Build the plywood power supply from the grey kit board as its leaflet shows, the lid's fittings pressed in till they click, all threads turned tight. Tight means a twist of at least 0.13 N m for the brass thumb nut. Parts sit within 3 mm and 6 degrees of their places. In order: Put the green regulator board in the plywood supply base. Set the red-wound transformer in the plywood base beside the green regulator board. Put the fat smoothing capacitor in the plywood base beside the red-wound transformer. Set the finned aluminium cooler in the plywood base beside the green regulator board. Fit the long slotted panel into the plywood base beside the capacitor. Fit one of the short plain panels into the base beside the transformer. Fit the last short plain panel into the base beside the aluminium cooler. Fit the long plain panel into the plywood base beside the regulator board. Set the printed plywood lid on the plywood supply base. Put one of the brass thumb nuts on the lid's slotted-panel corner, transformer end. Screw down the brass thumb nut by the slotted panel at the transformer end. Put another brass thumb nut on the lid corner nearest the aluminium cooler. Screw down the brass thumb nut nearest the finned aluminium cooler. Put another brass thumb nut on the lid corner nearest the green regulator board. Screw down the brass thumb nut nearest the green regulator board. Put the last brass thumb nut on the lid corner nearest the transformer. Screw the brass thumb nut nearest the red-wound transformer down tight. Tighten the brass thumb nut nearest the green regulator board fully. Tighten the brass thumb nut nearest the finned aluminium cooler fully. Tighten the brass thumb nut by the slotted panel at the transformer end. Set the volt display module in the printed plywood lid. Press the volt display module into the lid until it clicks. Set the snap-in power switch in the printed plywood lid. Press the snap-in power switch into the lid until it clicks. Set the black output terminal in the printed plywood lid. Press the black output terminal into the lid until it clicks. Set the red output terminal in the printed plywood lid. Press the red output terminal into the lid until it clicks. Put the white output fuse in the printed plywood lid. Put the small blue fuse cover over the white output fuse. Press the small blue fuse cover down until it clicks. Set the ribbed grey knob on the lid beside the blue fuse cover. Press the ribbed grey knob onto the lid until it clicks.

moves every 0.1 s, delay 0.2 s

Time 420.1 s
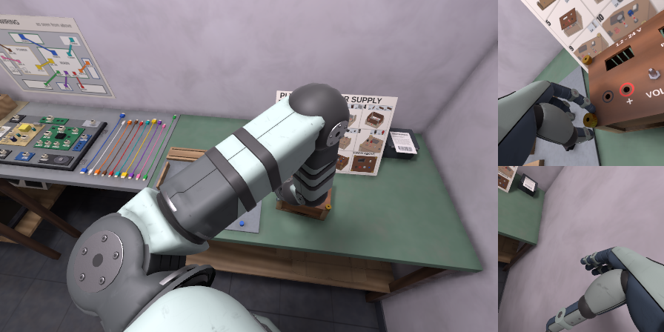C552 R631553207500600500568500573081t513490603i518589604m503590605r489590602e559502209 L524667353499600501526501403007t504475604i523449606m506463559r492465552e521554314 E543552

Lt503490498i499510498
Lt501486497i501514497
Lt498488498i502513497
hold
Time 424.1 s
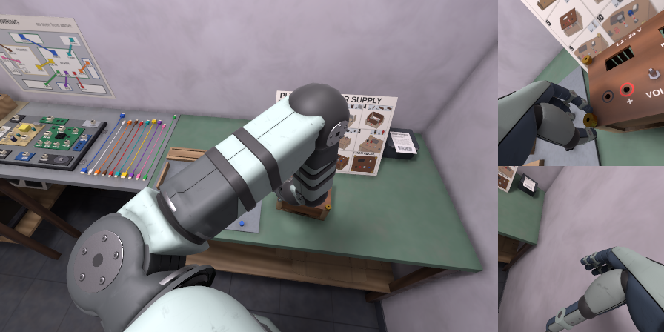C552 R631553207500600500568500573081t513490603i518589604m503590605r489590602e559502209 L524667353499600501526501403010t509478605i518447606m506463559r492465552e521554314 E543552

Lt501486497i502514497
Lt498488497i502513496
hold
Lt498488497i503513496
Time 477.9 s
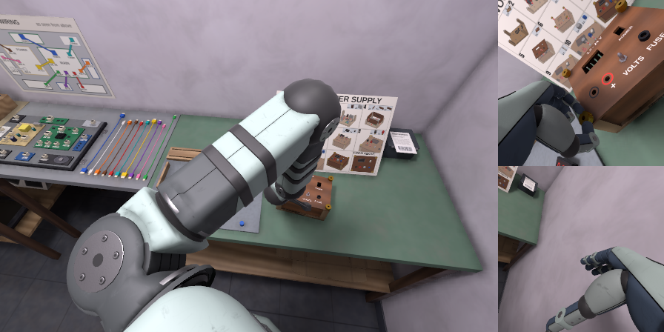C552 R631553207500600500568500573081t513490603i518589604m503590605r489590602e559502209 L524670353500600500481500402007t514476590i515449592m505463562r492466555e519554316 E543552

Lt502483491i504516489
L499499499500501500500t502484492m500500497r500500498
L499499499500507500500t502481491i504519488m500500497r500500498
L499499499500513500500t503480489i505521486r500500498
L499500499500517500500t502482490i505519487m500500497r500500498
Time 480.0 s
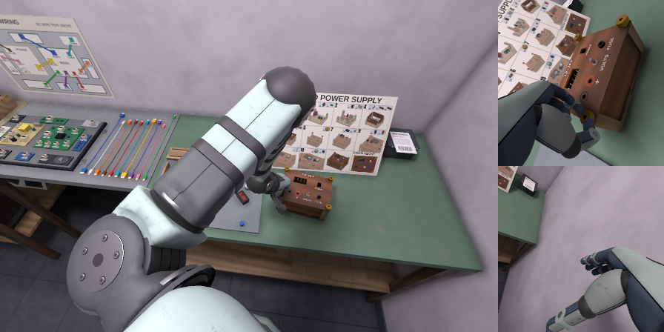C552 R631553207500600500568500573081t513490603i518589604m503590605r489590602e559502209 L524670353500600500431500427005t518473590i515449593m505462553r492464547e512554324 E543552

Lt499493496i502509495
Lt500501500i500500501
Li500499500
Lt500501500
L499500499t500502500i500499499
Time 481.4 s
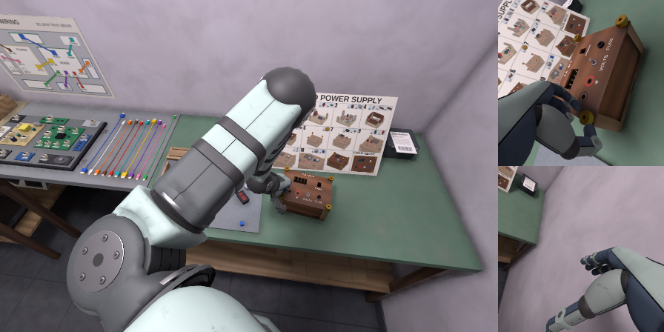C552 R631553207500600500568500573081t513490603i518589604m503590605r489590602e559502209 L524670353500600500431500428015t515480590i514441592m505463560r492466553e512554324 E543552

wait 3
L500500499
L500501499
hold
L499500499
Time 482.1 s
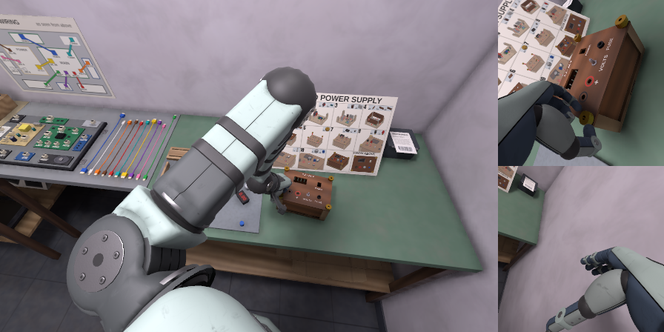C552 R631553207500600500568500573081t513490603i518589604m503590605r489590602e559502209 L525670353500600500431500428015t514480590i514441592m505463562r492466555e512554324 E543552

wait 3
Lt500497500i500503500
Lt500495500i500505500
hold
Li501505500
Li501505500
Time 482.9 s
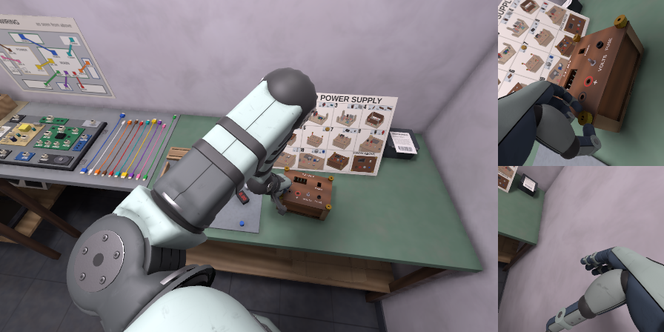C552 R631553207500600500568500573081t513490603i518589604m503590605r489590602e559502209 L525670353500600500431500428012t514478590i514444592m505463562r492466555e512555324 E543552

Lt500499500i501505500
Lt500498500i500500499
Lt501497498i501505497
Lt502487493i503514491m500500498r500500498
Lt503479487i505522485m500500497
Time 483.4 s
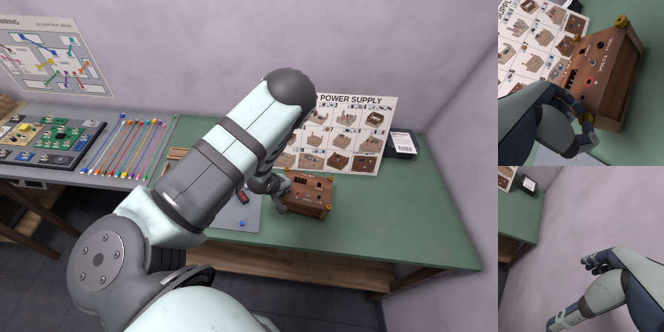C552 R631553207500600500568500573081t513490603i518589604m503590605r489590602e559502209 L524670353500600500431500428006t515474590i515448592m505463562r492466555e512554324 E543552

L499499499500502500500t503477485i506523483r500500497
L499499499500507500500t503476485m500500497
L499500499500511500500t503476484i506524482m500500497r500500498
L499500499500512499500r500500498
L499500499500510499500m500500497r500500498
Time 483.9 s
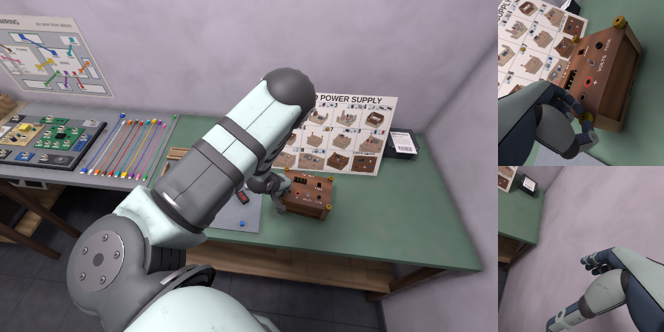C552 R631553207500600500568500573081t513490603i518589604m503590605r489590602e559502209 L524670353500600500428500430005t515474590i515449592m505463559r492466552e512555324 E543552

L500501499500508500500
L499500499500498500500t501476483i506524481m500500498r500500498
hold
Lm500499498r500499498
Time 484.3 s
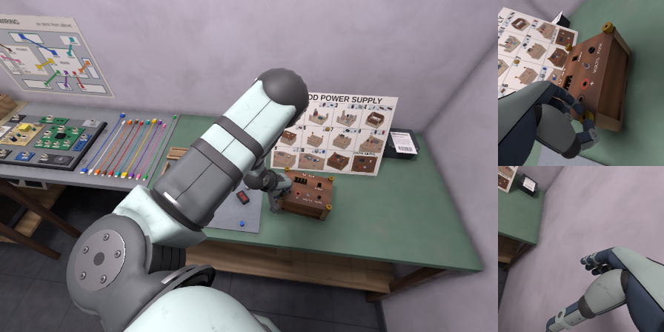C552 R631553207500600500568500573081t513490603i518589604m503590605r489590602e559502209 L525670353500600500419500441005t517474591i515449592m505463555r492466550e510556326 E543552

hold
hold
Lt500482489i504519487
Lt500494497i501506497
Lt500501500i500500501m500500501
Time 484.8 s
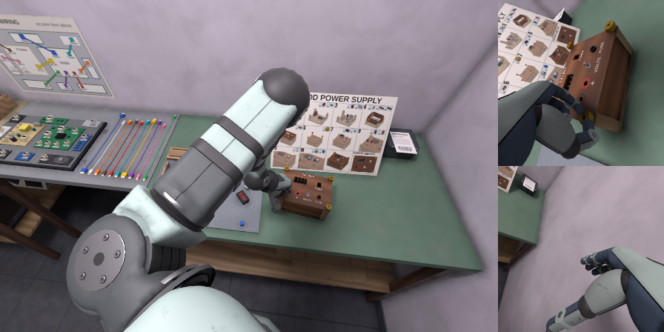C552 R631553207500600500568500573081t513490603i518589604m503590605r489590602e559502209 L524670353500600500422500438005t516473591i515448592m505462553r492465548e510556326 E543552

Li500499500
Lt500502500i500499500
L499499500i500499499
Lt500504500i500497499
Lt499506500i499493499m500501503r500501503
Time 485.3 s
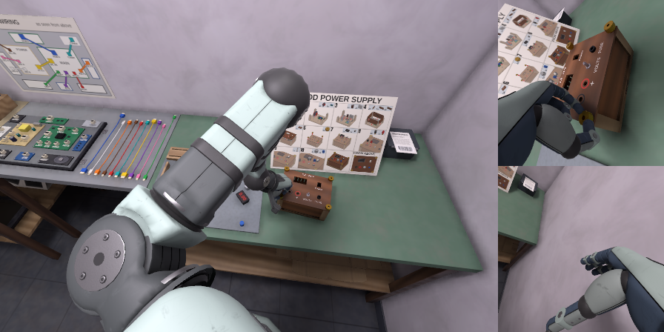C552 R631553207500600500568500573081t513490603i518589604m503590605r489590602e559502209 L524670353500600500422500438008t516475591i515447593m505462554r492465548e510556326 E543552

Lt498505500i499494499m500501505r500501505
Lt498502500i499497500m500501506
Lm500500505r500500504
Li500501500r500500503
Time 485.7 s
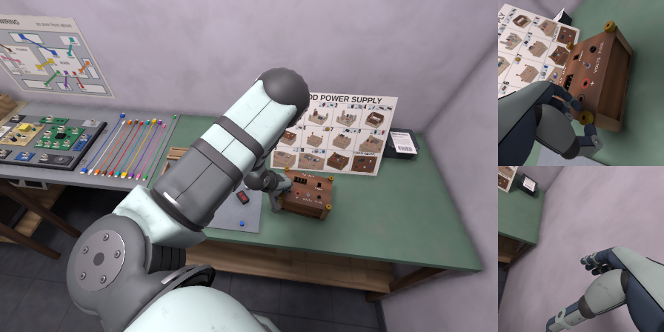C552 R631553207500600500568500573081t513490603i518589604m503590605r489590602e559502209 L524670353500600500422500438015t515480591i514441592m505463557r492466551e510556326 E543552

Lm500500502
hold
Lm500500501r500500501
hold
hold
L499500499
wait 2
L499500499
hold
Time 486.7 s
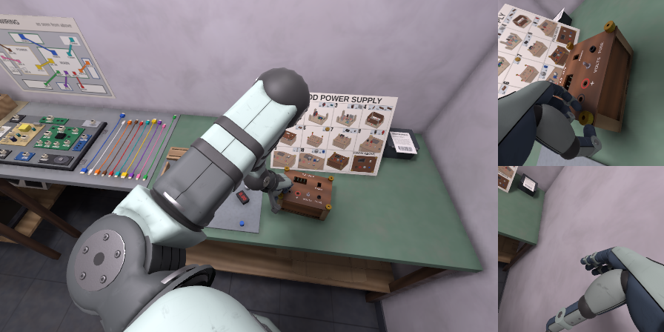C552 R631553207500600500568500573081t513490603i518589604m503590605r489590602e559502209 L524670353500600500422501438015t514480591i514441592m505463562r492466556e510556326 E543552

L499499499
L499499499
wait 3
Lt500497500i500504500
Lt500495500i501505500
Li501505500
Li501505500
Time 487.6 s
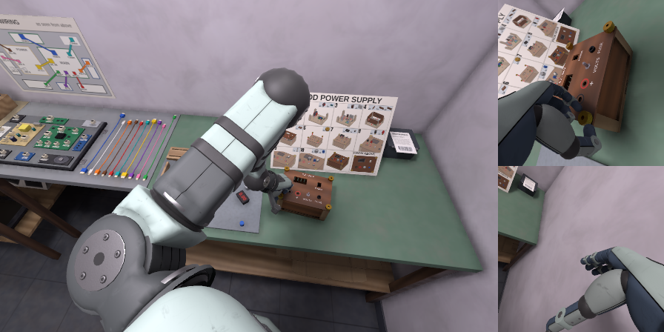C552 R631553207500600500568500573081t513490603i518589604m503590605r489590602e559502209 L524670352500600500422501438013t514479591i514443592m505463562r492466556e510556326 E543552

Lt500498500i500505500
Li499500500
hold
Lt501493496i502510495m500500499r500500499
Lt502484490i504519488m500500497r500500497
Lt503477485i506524482
L499499499500503500500m500500497
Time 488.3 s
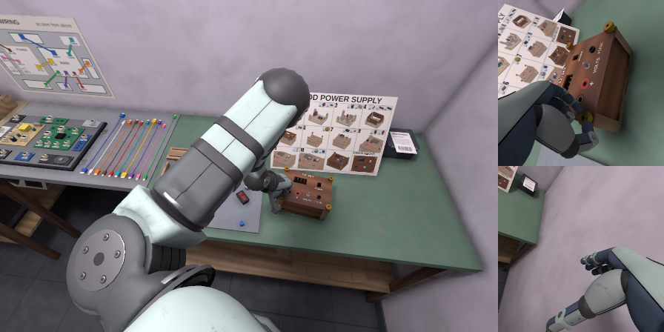C552 R631553207500600500568500573081t513490603i518589604m503590605r489590602e559502209 L524670352500600500422501438006t515474590i515447592m505463562r492466555e510556326 E543552

L499499499500508500500t503478487i505522485m500500497r500500498
L499500499500511500500t503476484i506524482r500500498
L499500499499512500500m500500497r500500498
L499500499499512500500r500500498
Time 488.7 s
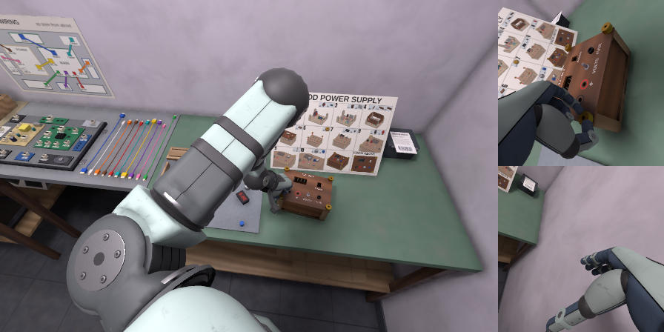C552 R631553207500600500568500573081t513490603i518589604m503590605r489590602e559502209 L524670353500600500419500442005t515473591i515448592m506463558r492466552e510556326 E543552

L499500499500512499500m500500498r500500498
L499500499500510499500m500500498r500500498
L499500498500507500500
L499500498500505500500
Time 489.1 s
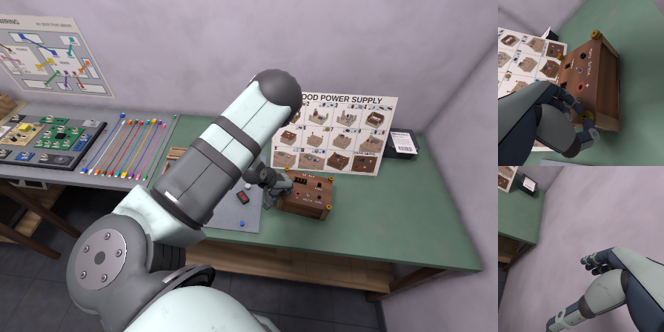C552 R631553207500600500568500573081t513490603i518589604m503590605r489590602e559502209 L524670353500600500410500457005t518473591i515448592m506463555r492466550e508558328 E543552

L499500498500505500500i506525480m500499499r500499499
L499500498500505500500
L499500498500504500500
L500500498500504499500
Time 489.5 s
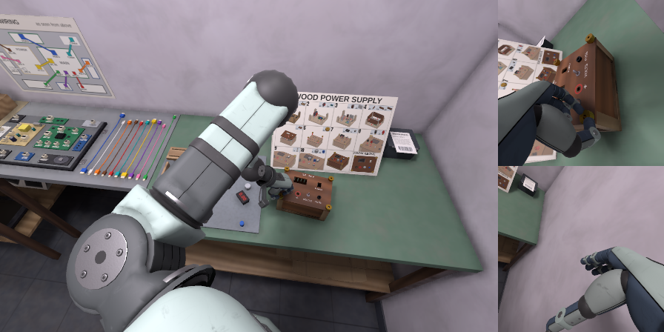C552 R631553207500600500568500573081t513490603i518589604m503590605r489590602e559502208 L524670353500600500406500465005t519473591i515448592m506463554r492466549e507559329 E543552

L500501498500504499500t498477483m500500499r500499499
L499501498500504500500
L499501498500504500500
L499501498499504500500
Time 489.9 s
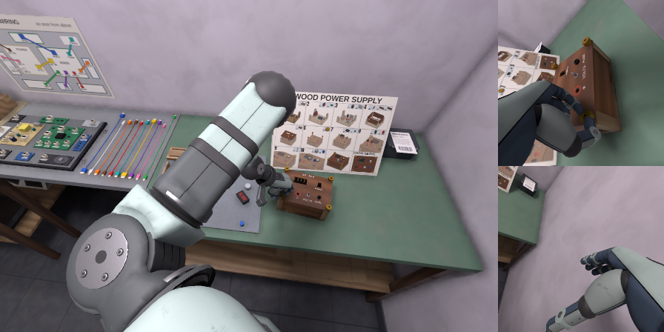C552 R631553207500600500568500573081t513490603i518589604m503590605r489590602e559502209 L525670353501600500405501470005t519473591i515448592m506462553r492465548e506559330 E543552

L499500498499504500500
L499500498500506500500
L499501498500509500500t496478484
L499501498500511500500
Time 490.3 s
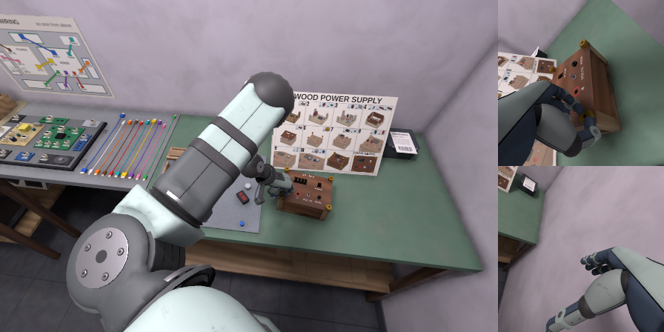C552 R631553207500600500568500573081t513490603i518589604m503590605r489590602e559502208 L524670353501600500403500475005t520472591i515448592m506462552r492464547e506560330 E543552

L499501499500512500500
L499501499500513500500
L499501499500512500500
L499501500500509500500
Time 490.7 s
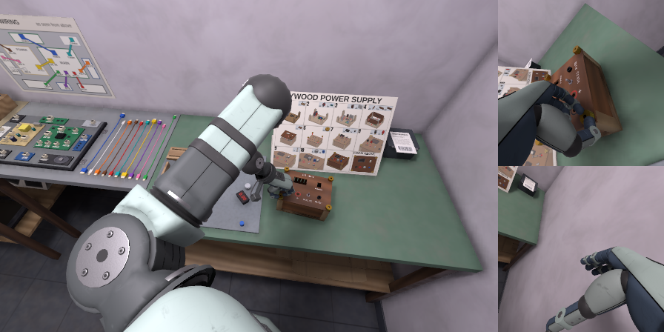C552 R631553207500600500568500573081t513490603i518589604m503590605r489590602e559502209 L525670353501600500400501490004t520472591i515448592m506462552r492464547e505562331 E543552

L499501500500505500500
hold
hold
Lt498482490i504520486
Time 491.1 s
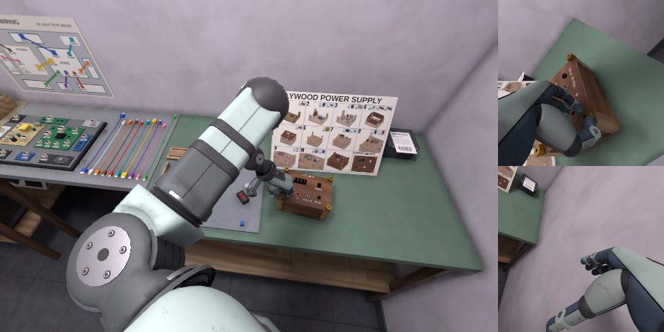C552 R631553207500600500568500573081t513490603i518589604m503590605r489590602e559502209 L525669352501600499400501503004t520472591i515449592m506462552r492464547e504563332 E543552

Lt498493497i502508496
Lt500501500i500500501
Li500499500
Lt499501500
Lt500502500i500499499
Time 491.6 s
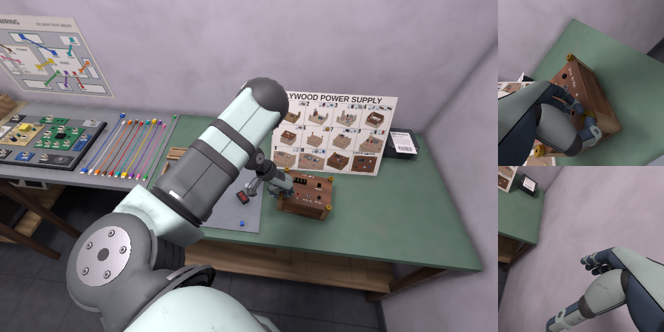C552 R631553207500600500568500573081t513490603i518589604m503590605r489590602e559502209 L525669353501600499400501503005t520473591i515448593m506462552r492464547e504563332 E543552

Lt500504500i500497499
Lt498508501i499493499m500501503r500501502
Lt496506500i499493499m500501505r500501504
Lt495503500i499496500m500500506r500501505
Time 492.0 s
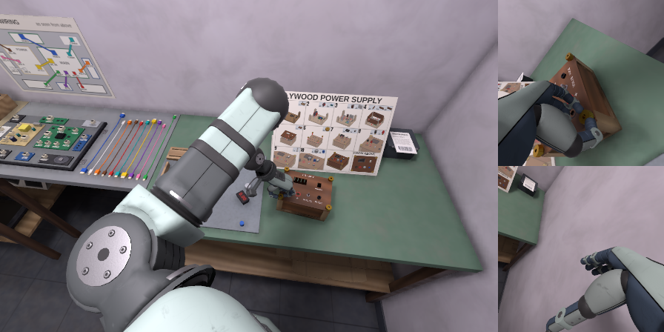C552 R631553207500600500568500573081t513490603i518589604m503590605r489590602e559502209 L525670352500600499400500503009t520476590i515446592m506462552r492464547e504564332 E543552

Li500499500m500500505r500501505
Li500501500m500500505r500501504
Lt499500500r500501503
Lt499500500r500500502
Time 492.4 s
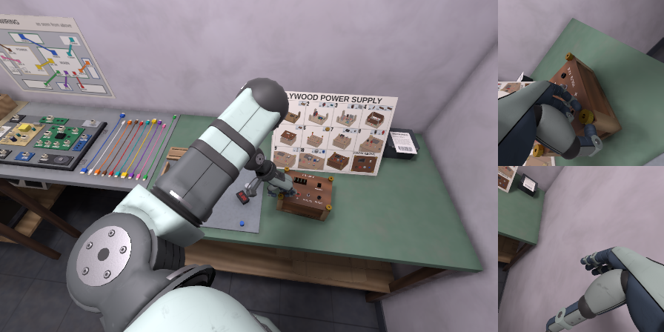C552 R631553207500600500568500573081t513490603i518589604m503590605r489590602e559502209 L525670352500600499400500503016t515480591i514440592m506463559r492466553e504564332 E543552

Lm500500501
hold
L499499499
hold
L499498499
L499495500
L501486499500498500500
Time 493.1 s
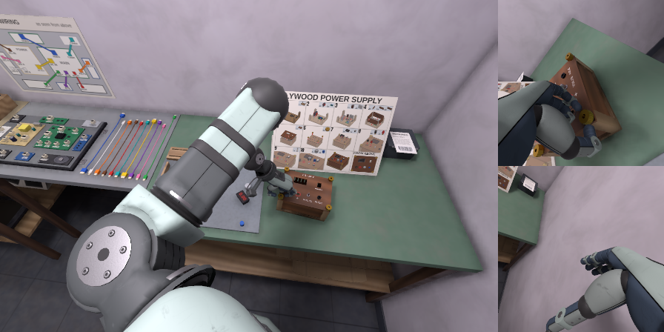C552 R631553207500600500568500573081t513490603i518589604m503590605r489590602e559502209 L524670352500600499400500503015t514480591i514441591m506463562r492466555e504564332 E543552

L504479498500495500500
L511481495500488500500
L518487493501481500500
L525493491501475500500
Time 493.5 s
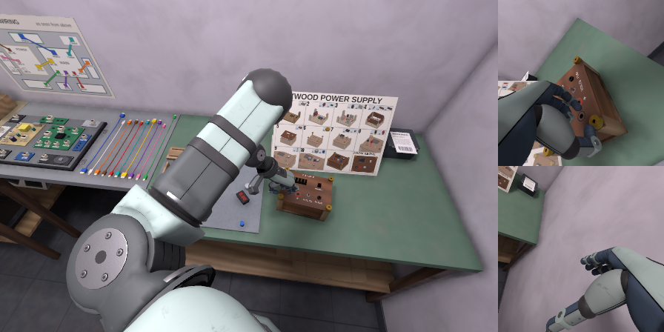C552 R631553207500600500568500573081t513490603i518589604m503590605r489590602e559502208 L526664352500600500400500498015t514480591i514441591m506463562r492466555e505559330 E543552

L528496491500471500500
L529498490500469501500
L530499490500468501500e521485469
L529498490501469500500e512487478
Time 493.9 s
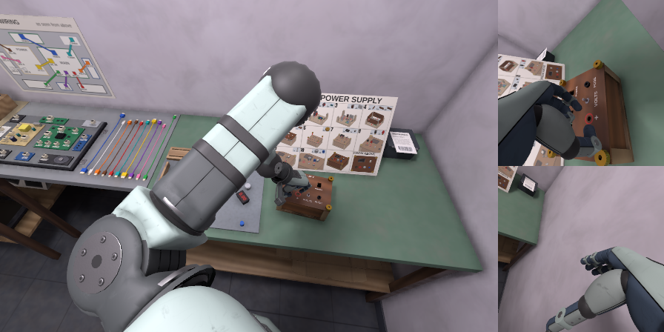C552 R631553207500600500568500573081t513490603i518589604m503590605r489590602e559502209 L537661349501600500408500461015t514480591i514441591m506463562r492466555e513551322 E543552

L528497492501469500500e508493485
L528498492501469500500e506500492
L527498493501470500500e507508495
L526498494501471500500e509514496
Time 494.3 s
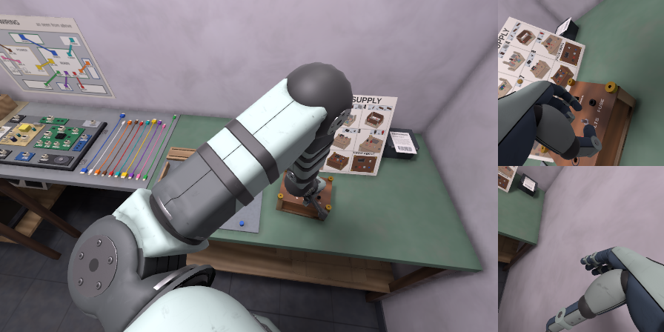C552 R631553207500600500568500573081t513490603i518589604m503590605r489590602e559502209 L550661345500600500434500425015t514480591i514441591m506463562r492466555e519546312 E543552

L524498493501473500500e510518497
L515498495500481500500e506515500
L506499498500490500500e503510501
Le501505501
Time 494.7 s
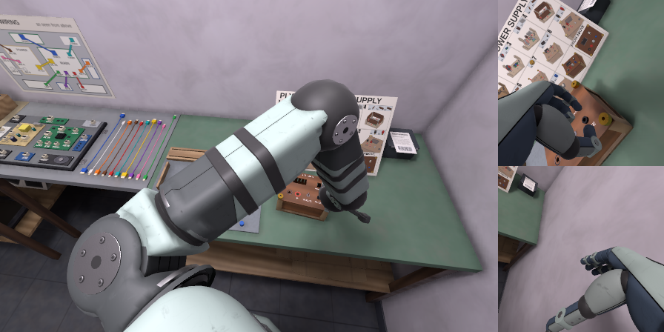C552 R631554207500600500568500573081t513490603i518589604m503590605r489590602e559503209 L561661342501600500468500405015t514480591i514441591m506463562r492466555e522551310 E543552

hold
hold
hold
L499504499
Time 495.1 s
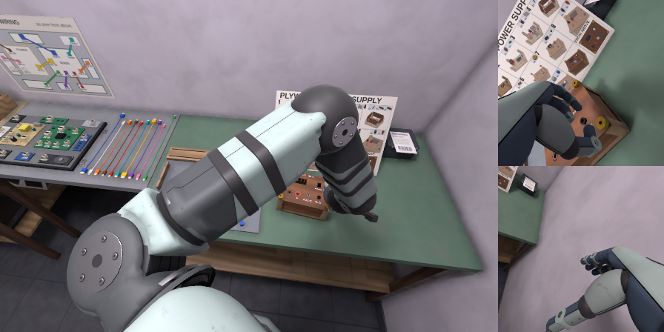C552 R630553207500600500568500573081t513490603i518589604m503590605r489590602e559502209 L562660342501600500474500404015t514480591i514441591m506463562r492466555e523553311 E543552

L499509499
L499516499500500501500
L500519500
L499517500
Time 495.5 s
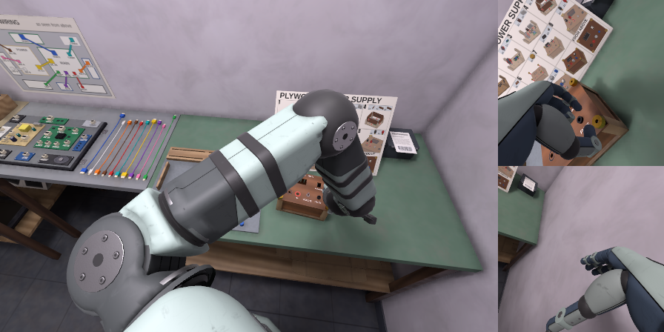C552 R631553207500600500568500573081t513490603i518589604m503590605r489590602e559502209 L562663342500600500473500404015t514480591i514441591m506463562r492466555e523555311 E543552

L499511500
hold
hold
L498499500
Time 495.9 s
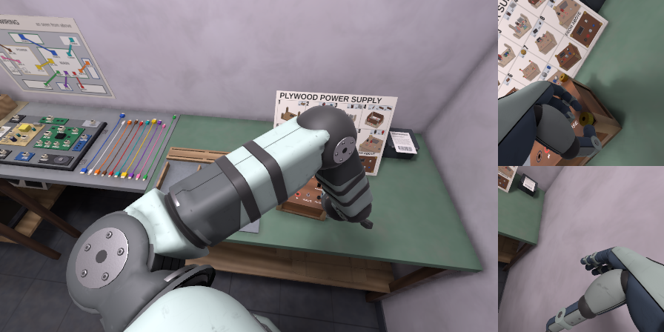C552 R631553207500600500568500573081t513490603i518589604m503590605r489590602e559502209 L562670342499600500473500404015t514480591i514441591m506463562r492466555e525561311 E543552

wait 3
Lt500497500i500503500
Lt500495500i500505500
hold
Li500505500
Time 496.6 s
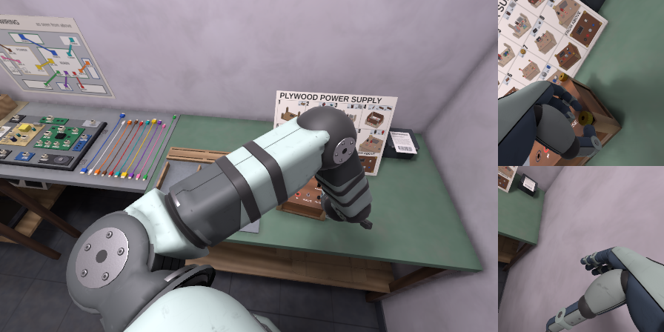C552 R631553207500600500568500573081t513490603i518589604m503590605r489590602e559502209 L562670342499600500473500404014t514480591i514442591m506463562r492466555e525561311 E543552

Lt500498500i500505500
Li500505500
Lt500498500i500499500
Lt500501500i500501500
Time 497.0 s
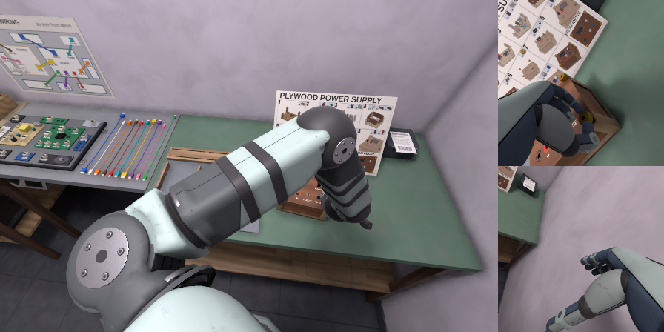C552 R631553207500600500568500573081t513490603i518589604m503590605r489590602e559502209 L562670342499600500473500404007t514475591i515447592m506463562r492466555e525561311 E543552

Lt501498498i501505497r500500499
Lt501494496i502510495m500500497r500500497
Lt501490495i502512494
hold
L499499499500507500500t501490496i503512494m500500497r500500498
L499500499500519500500r500500498
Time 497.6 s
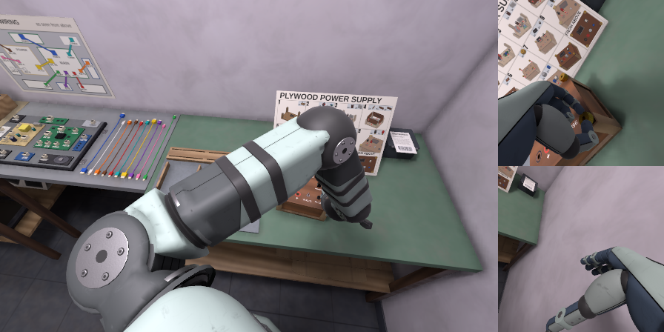C552 R631553207500600500568500573081t513490603i518589604m503590605r489590602e559502209 L562670342499600500473500404005t515474590i515448592m506463560r492466553e525561311 E543552

L499500499500528499500m500500497r500500498
L499500499500531499500m500500497r500500498
L499500499499531500500
L499500499499531500500m500500498r500500498
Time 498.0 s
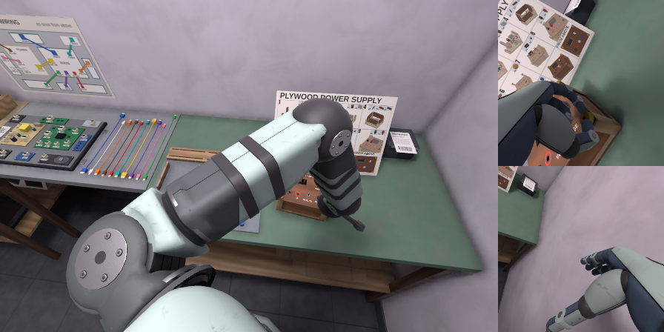C552 R631553207500600500568500573081t513490603i518589604m503590605r489590602e559502209 L562669342500600501452500412005t516473590i519449592m506463557r492466551e523558313 E543552

L499500499500527500500
L498501499500519500500
L498500500500513500500t500489495i498512493m500499499r500499499
L498500501500510500500
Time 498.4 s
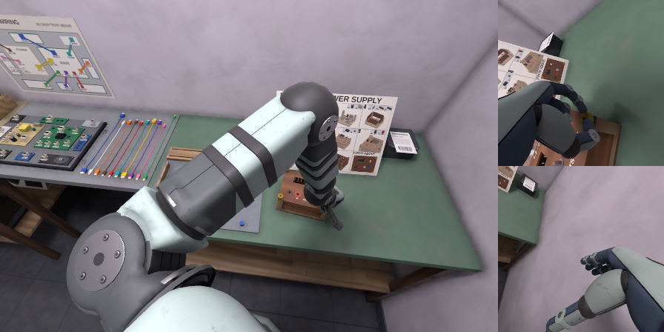C552 R631553207500600500568500573081t513490603i518589604m503590605r489590602e559502209 L562669342500600500420500441004t516473590i519450592m506463554r492466549e519556317 E543552

L498500502500510500500
L497500503500510500500
L497500503500514499500t502489495m500500499r500499499
L497500503500522500500
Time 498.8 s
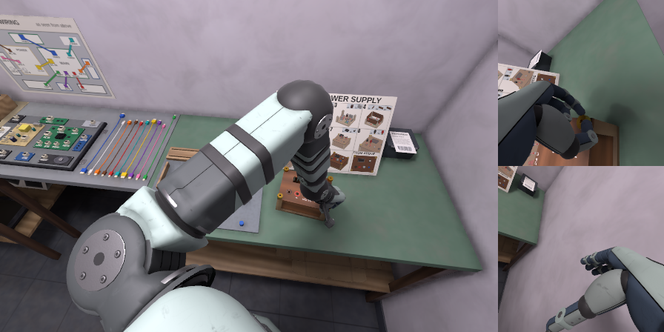C552 R631553207500600500568500573081t513490603i518589604m503590605r489590602e559502209 L562669341500600500410500456004t515473590i515450592m506462553r492465548e517556319 E543552

L497501503500528500500
L498501503500531500500
L498501503500531500500
L498500503500531500500
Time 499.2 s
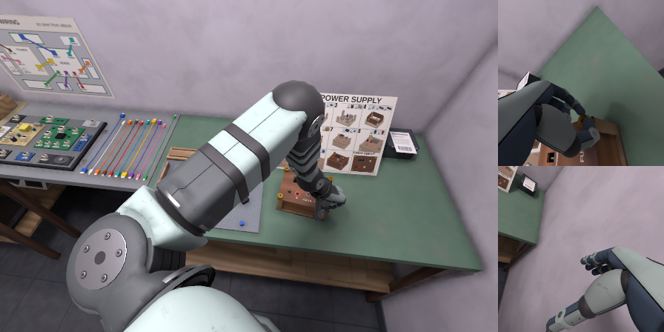C552 R630553207500600500568500573081t513490603i518589604m503590605r489590602e559502209 L563669342500600500401500484004t518472590i515450592m506462552r492464547e515559322 E543552

L498500503500531499500t495491495
L498500503500531499500
L498500503501530500500t496491496i502512494
L498500502500531500500
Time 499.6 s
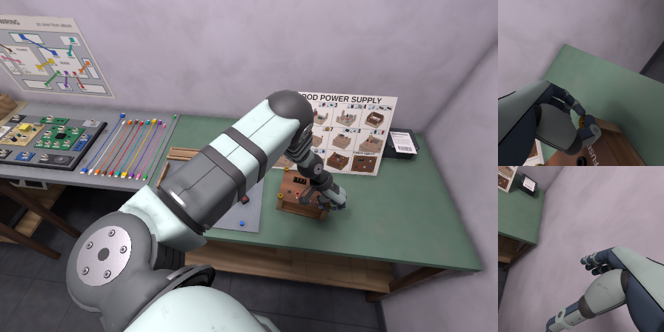C552 R631553207500600500568500573081t513490603i518589604m503590605r489590602e559502209 L563669342501600500404501530001t520470589i515451591m506462552r492464547e513566326 E543552

L499499502500531500500t499494498i501507497
L500500502500529500500t498503503i498498503m500501510r500502509
L500500502500519500500t497500502i498501502
Lt498498502
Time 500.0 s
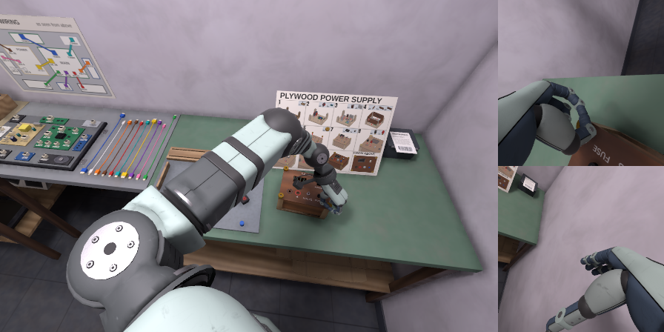C552 R631553207500600500568500573081t513490603i518589604m503590605r489590602e559502209 L563670342501600500427501569000t517466588i518457590m506462552r492464547e511577328 E543552

hold
L499499499500500500500t498501501i501502499
L499500499t498496498i501507496m500500499r500500498
Lt499492495i502511493m500500497
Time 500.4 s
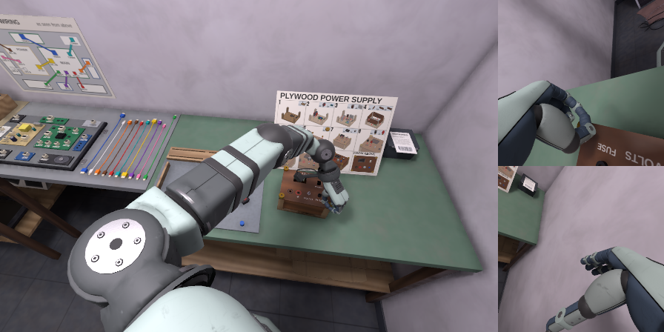C552 R631553207500600500568500573081t513490603i518589604m503590605r489590602e559502209 L563669342501600500440501580000t517465590i516456592m506464562r492466556e509585329 E543552

Lt500490494i503511492r500500497
Lm500500497
Lr500500498
Lt500494496i502506495
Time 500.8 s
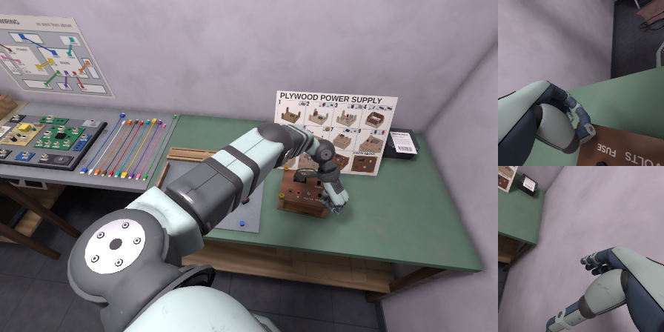C552 R631553207500600500568500573081t513490603i518589604m503590605r489590602e559502209 L563669341501600500441501580000t516465590i516457591m506463559r492466553e509585329 E543552

Lt499504501i500495499m499500502r500500501
Lt498513501i499485500r500500503
Lt498517502i498483501m500499503
Lt497517503m500500502r500500502
Lt497513501m500500502
